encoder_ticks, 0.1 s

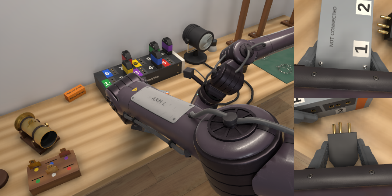R joints 1 49 -30 119 -42 -65 -80, 440 -229 29, 49 -10 -87, -19 -98 0, 51. L joints 68 -14 -94 26 -51 18 -142, 553 -186 24, -4 -57 -82, -100 6 1, 75. Torso joints 684. Camera 389 320 600, 23 -71 -67, -96 -27 -5
2058,2608,1710,3398,1574,1308,1137,51,2825,1886,982,2349,1467,2248,429,75,684

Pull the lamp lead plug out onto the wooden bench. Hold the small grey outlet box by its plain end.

2069,2623,1653,3390,1658,1298,1121,70,2826,1886,982,2350,1466,2247,430,98,684
